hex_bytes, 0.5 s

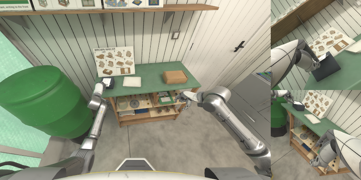R 306 552 355, -16 98 -8, -42 0 91, 33, tips 13 17 134, 16 85 135, 6 47 80, -11 44 71. L -282 614 601, 0 64 77, -1 77 -64, 0, tips 17 -40 134, 18 -57 136, 7 -47 76, -11 -43 68. Base. Head 0 48. Camera 695, 0 74 67, 100 0 0

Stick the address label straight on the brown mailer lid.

800800800800800800ADC8008008008008008008008008008008008008076C774E800800800FFF8047EB7FC8008137FC8017FE7BC8007F27B6800800800800800
